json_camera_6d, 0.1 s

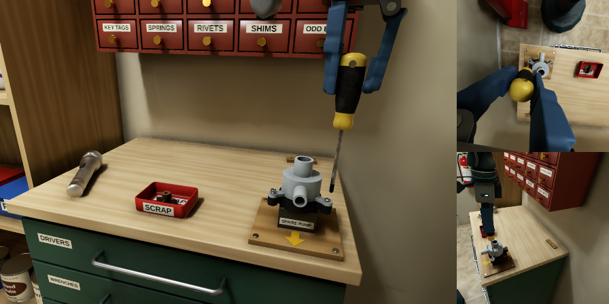R 148 -91 384, -4 95 30, -90 -16 41, 31. Camera 284, 3 -94 -34
{"arm": {"position": [0.148, -0.091, 0.384], "rotation": [-0.438, 0.250, -0.864, -0.898, -0.164, 0.408], "gripper": 0.031}}

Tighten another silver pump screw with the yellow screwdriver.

{"arm": {"position": [0.156, -0.092, 0.387], "rotation": [0.037, 0.322, -0.946, -0.999, 0.013, -0.035], "gripper": 0.000}}
